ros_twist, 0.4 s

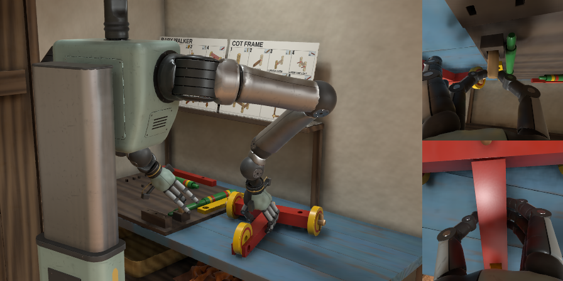R 508 -205 49, 37 4 -93, 6 -100 -1, 42, tips 0 -31 144, 23 29 146, 0 29 146, -23 29 146. L 461 93 95, 58 -28 -77, 45 89 1, 15, tips 0 17 144, 23 -90 139, 0 -15 146, -23 -90 139. Base. Camera -1014 -947 731, 83 51 -23, 53 -85 0

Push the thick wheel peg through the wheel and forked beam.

right_twist: {linear: {x: 0.001, y: 0.000, z: 0.003}, angular: {x: 0.00, y: 0.04, z: 0.00}}
right_gripper: {position: 0.028}
right_thumb: {thumb_x: 0.000, thumb_y: 0.000, thumb_z: 0.000}
right_index: {index_x: 0.000, index_y: 0.000, index_z: 0.000}
right_middle: {middle_x: 0.000, middle_y: 0.000, middle_z: 0.000}
right_ring: {ring_x: 0.000, ring_y: 0.000, ring_z: 0.000}
left_twist: {linear: {x: 0.001, y: 0.001, z: 0.042}, angular: {x: 0.00, y: 0.00, z: 0.00}}
left_gripper: {position: 0.000}
left_thumb: {thumb_x: 0.000, thumb_y: 0.000, thumb_z: 0.000}
left_index: {index_x: 0.000, index_y: 0.019, index_z: 0.011}
left_middle: {middle_x: 0.000, middle_y: 0.000, middle_z: 0.000}
left_ring: {ring_x: 0.000, ring_y: 0.019, ring_z: 0.011}
cmd_vel: {linear: {x: 0.000, y: 0.000}, angular: {z: 0.000}}
